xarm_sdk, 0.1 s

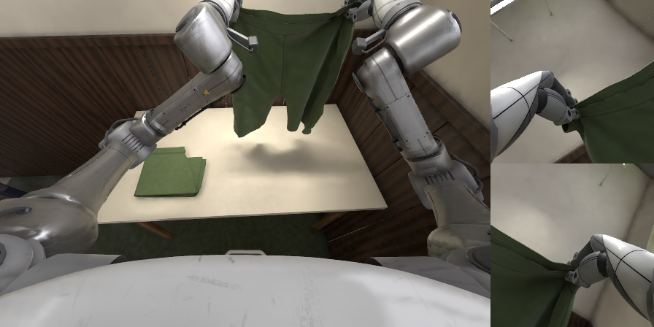R 696 -260 602, 84 11 -53, 52 7 85, 0, tips 17 42 135, 26 54 136, 7 54 136, -11 52 131. L 697 28 603, 84 -11 -53, -53 8 -85, 0, tips 17 -41 135, 25 -53 135, 9 -55 137, -11 -52 132. Base. Camera 127 -1 762, 54 0 -84, 1 -100 0
right.set_servo_cartesian([696.4, -259.5, 601.6, 121.8, -0.1, 97.5])
right.set_gripper_position(0)
right.move_thumb(17.1, 42.3, 135.1)
right.move_index(25.9, 54.0, 135.7)
right.move_middle(6.6, 53.7, 136.3)
right.move_ring(-11.3, 51.5, 130.9)
left.set_servo_cartesian([697.3, 28.5, 602.7, -122.2, 0.2, -97.9])
left.set_gripper_position(0)
left.move_thumb(16.9, -40.8, 135.0)
left.move_index(25.5, -52.8, 135.3)
left.move_middle(9.2, -54.7, 136.8)
left.move_ring(-11.1, -51.5, 131.5)
base.move(0.0, 0.0, 0.0)

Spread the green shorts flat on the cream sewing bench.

right.set_servo_cartesian([695.9, -258.0, 601.4, 121.8, -0.1, 97.5])
right.move_thumb(22.7, 83.0, 113.6)
right.move_index(18.5, 30.4, 123.4)
right.move_middle(5.6, 40.6, 128.9)
right.move_ring(-11.3, 52.5, 130.8)
left.set_servo_cartesian([697.1, 28.4, 603.1, -122.2, 0.2, -97.9])
left.move_thumb(21.9, -80.9, 114.9)
left.move_index(18.8, -31.1, 124.4)
left.move_middle(4.9, -40.0, 128.7)
base.move(0.0, 0.1, 0.0)
